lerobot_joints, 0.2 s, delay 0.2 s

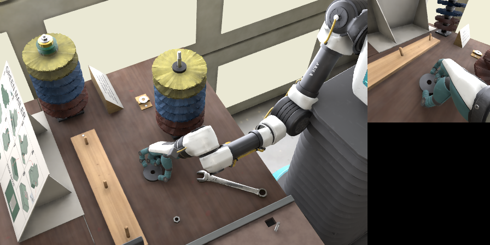R joints 30 -5 76 -37 -67 90, 631 -270 6, 48 13 -87, 25 -97 0, 32, tips 15 14 109, 16 79 108, 6 44 68, -10 41 61, -22 40 55. Torso joints 271. Base. Camera 942 383 1242, -32 -49 -81, -83 55 0
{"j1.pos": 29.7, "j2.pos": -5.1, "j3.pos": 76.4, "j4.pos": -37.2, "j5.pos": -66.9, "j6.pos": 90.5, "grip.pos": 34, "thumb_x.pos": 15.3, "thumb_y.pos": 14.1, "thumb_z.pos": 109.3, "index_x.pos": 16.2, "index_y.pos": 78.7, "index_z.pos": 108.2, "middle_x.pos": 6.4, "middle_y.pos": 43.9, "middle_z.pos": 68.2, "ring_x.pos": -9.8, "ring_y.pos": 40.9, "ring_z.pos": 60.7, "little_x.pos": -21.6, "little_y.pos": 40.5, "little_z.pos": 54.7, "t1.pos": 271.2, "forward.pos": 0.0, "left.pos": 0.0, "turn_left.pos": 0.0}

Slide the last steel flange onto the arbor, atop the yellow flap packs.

{"j1.pos": 29.9, "j2.pos": -5.2, "j3.pos": 77.2, "j4.pos": -37.0, "j5.pos": -67.6, "j6.pos": 89.9, "grip.pos": 18, "thumb_x.pos": 16.3, "thumb_y.pos": 28.1, "thumb_z.pos": 106.3, "index_x.pos": 17.3, "index_y.pos": 65.7, "index_z.pos": 104.2, "middle_x.pos": 6.4, "middle_y.pos": 43.9, "middle_z.pos": 66.6, "ring_x.pos": -9.8, "ring_y.pos": 42.0, "ring_z.pos": 58.5, "little_x.pos": -21.2, "little_y.pos": 40.5, "little_z.pos": 53.3, "t1.pos": 271.2, "forward.pos": 0.0, "left.pos": 0.2, "turn_left.pos": 0.0}
